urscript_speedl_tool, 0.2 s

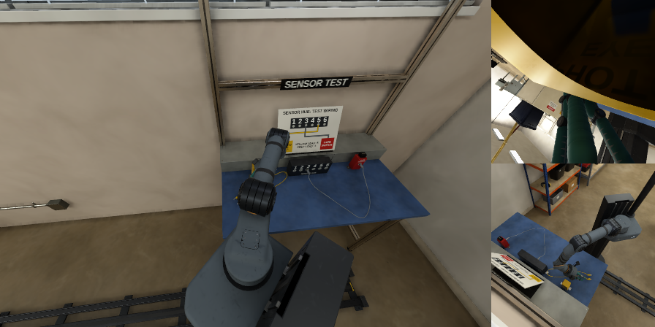R 1 840 584, -62 71 -34, 62 71 34, 20. Base. Camera 892, 0 73 68, 100 0 0

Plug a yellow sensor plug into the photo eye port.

speedl(in_tool([-0.011, -0.026, 0.059, 0.00, 0.03, 0.03]), a=5)
rq_move(208)
set_base([0.000, 0.000, 0.00])
